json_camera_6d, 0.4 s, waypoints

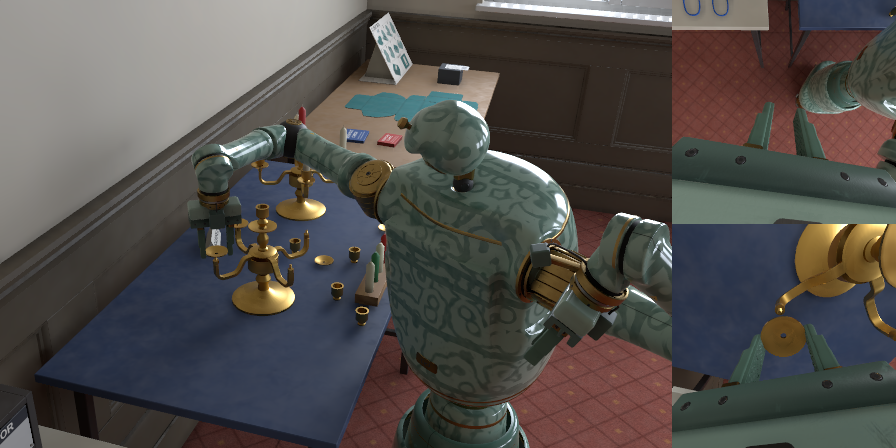R -269 60 1643, -3 89 46, 96 -11 27, 49. L 282 174 1019, -40 69 60, 52 -37 77, 26. Base. Camera 985, 3 -89 -45
{"right": {"position": [-0.269, 0.060, 1.643], "rotation": [-0.288, -0.450, 0.845, 0.957, -0.105, 0.270], "gripper": 0.049}, "left": {"position": [0.282, 0.174, 1.019], "rotation": [-0.758, -0.617, 0.211, 0.518, -0.374, 0.770], "gripper": 0.026}, "base": [0.000, 0.000, 0.000]}

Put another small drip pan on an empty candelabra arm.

{"right": {"position": [-0.276, 0.063, 1.669], "rotation": [-0.288, -0.458, 0.841, 0.957, -0.113, 0.266], "gripper": 0.039}, "left": {"position": [0.283, 0.174, 1.020], "rotation": [-0.758, -0.617, 0.211, 0.518, -0.373, 0.770], "gripper": 0.026}, "base": [0.000, 0.000, 0.000]}
